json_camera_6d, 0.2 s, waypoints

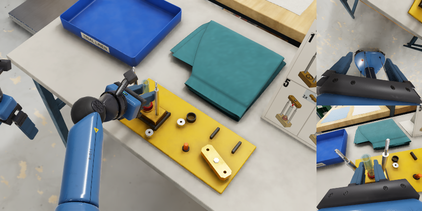R -32 -34 1001, 54 -23 81, 77 52 -37, 27. L -350 50 916, 13 52 85, 91 28 -32, 94. Base. Camera 912, -2 -56 -83
{"right": {"position": [-0.032, -0.034, 1.001], "rotation": [0.335, -0.822, -0.460, 0.770, 0.521, -0.369], "gripper": 0.027}, "left": {"position": [-0.350, 0.050, 0.916], "rotation": [0.400, -0.809, 0.431, 0.907, 0.281, -0.315], "gripper": 0.094}, "base": [0.000, 0.000, 0.000]}

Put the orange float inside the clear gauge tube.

{"right": {"position": [-0.046, -0.008, 0.985], "rotation": [0.337, -0.823, -0.456, 0.770, 0.520, -0.370], "gripper": 0.033}, "left": {"position": [-0.350, 0.050, 0.916], "rotation": [0.400, -0.809, 0.431, 0.907, 0.281, -0.315], "gripper": 0.094}, "base": [0.000, 0.000, 0.001]}
